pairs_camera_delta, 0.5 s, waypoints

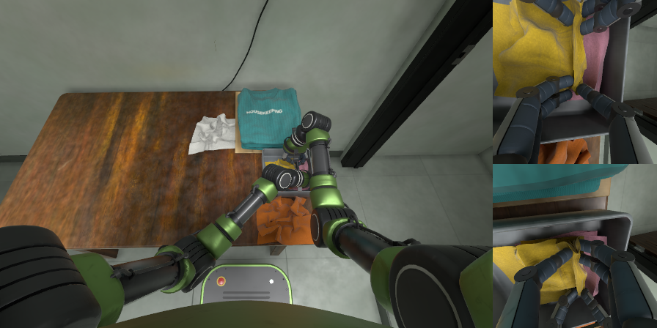R 208 -11 952, 20 51 84, 98 -11 -16, 6, tips 0 -12 145, 12 11 146, -12 11 146. L 209 72 904, 20 15 97, 98 -5 -19, 5, tips 0 12 145, 12 -11 146, -12 -10 146. Base. Head 0 60. Camera 859, 0 -50 -87

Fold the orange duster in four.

R: position x=+4 y=-3 z=-5 grip=+13 thumb thumb_x=+0 thumb_y=-6 thumb_z=+1 index index_x=+0 index_y=+6 index_z=+1 middle middle_x=+0 middle_y=+7 middle_z=+1 | L: position x=+4 y=-3 z=-5 rotation rx=+0.3 ry=+0.1 rz=+0.2 grip=+14 thumb thumb_x=+0 thumb_y=+6 thumb_z=+0 index index_x=+0 index_y=-6 index_z=+0 middle middle_x=+0 middle_y=-7 middle_z=+0 | base forward=+0 left=+0 turn_left=+0.0 | head pan=+0.2 tilt=+0.0
